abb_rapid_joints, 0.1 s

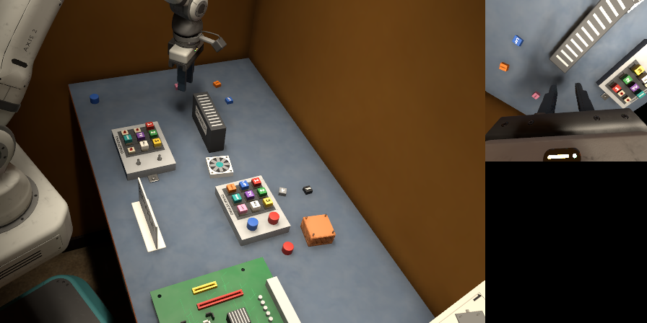R joints -9 35 100 0 46 72, 601 86 110, -1 -1 -100, -89 -46 1, 32. Torso joints 495. Camera -57 -707 880, 54 45 -71, 73 -68 12
MoveAbsJ [-9.2,35.5,99.7,-0.4,45.5,72.1], vmax, fine, tool0;
g_MoveTo 32.4;
Set_torso [494.8];

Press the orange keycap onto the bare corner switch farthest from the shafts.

MoveAbsJ [-9.5,41.3,88.0,0.0,51.1,56.6], vmax, fine, tool0;
